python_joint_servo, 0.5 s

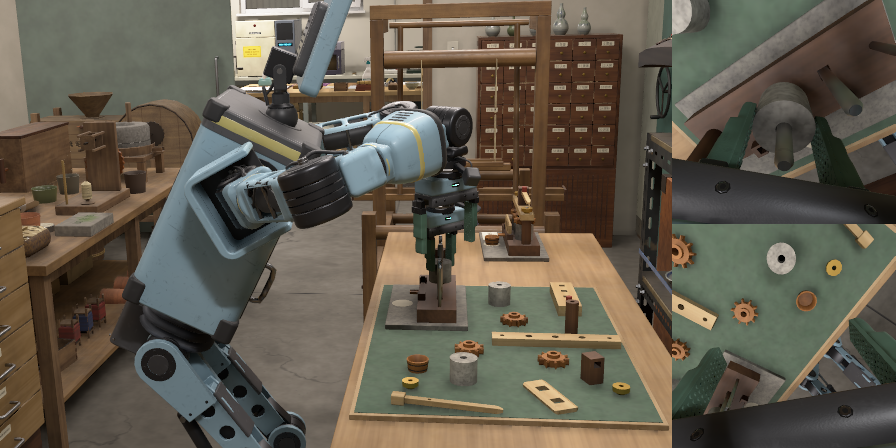R joints 145 67 -98 113 -73 101 -81, 431 -349 263, 0 1 -100, -79 -61 0, 110. L joints 130 11 -105 97 101 -76 31, 459 -5 120, 0 0 -100, -79 -62 0, 49. Torso joints 400. Base. Camera 254 -1863 671, -1 97 -24, 100 1 -3
right.servo_j([2.532, 1.177, -1.717, 1.974, -1.275, 1.770, -1.408])
right.gripper.move(0.110)
left.servo_j([2.260, 0.197, -1.833, 1.691, 1.755, -1.332, 0.537])
left.gripper.move(0.049)
torso.move(0.400)
base.move(0.000, 0.000, 0.000)

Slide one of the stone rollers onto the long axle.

right.servo_j([2.528, 1.177, -1.719, 1.975, -1.277, 1.767, -1.409])
left.servo_j([2.217, 0.188, -1.865, 1.688, 1.711, -1.295, 0.547])
left.gripper.move(0.039)
torso.move(0.402)
